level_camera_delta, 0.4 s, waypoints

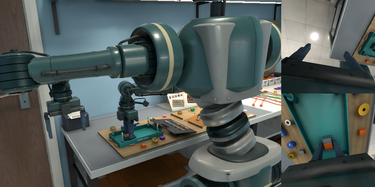R -75 417 958, -1 100 -1, 48 0 -88, 33. L -291 325 808, 1 100 0, 88 -1 48, 110. Base. Camera 448, -1 24 97, 100 6 0

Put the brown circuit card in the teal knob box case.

R505482502500500500500 L500500500 B500500500
